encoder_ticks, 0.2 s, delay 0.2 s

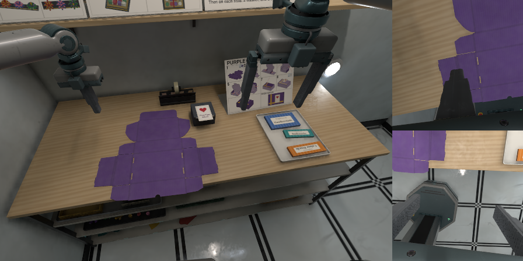R joints 110 48 -88 123 -69 97 -103, 475 -217 1269, 0 0 -100, 0 -100 0, 128. L joints 97 44 -105 83 96 -81 39, 687 334 1088, -1 0 -100, 2 -100 0, 0. Torso joints 855. Base. Camera 134 -5 1576, 65 -5 -76, -7 -100 0
3300,2590,1050,3445,1259,3149,873,128,3148,2545,858,2990,3141,1128,2495,0,855,0,0,2048

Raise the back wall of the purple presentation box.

3299,2590,1049,3446,1258,3148,873,128,3019,2531,826,2919,3087,1261,2468,0,856,0,0,2048
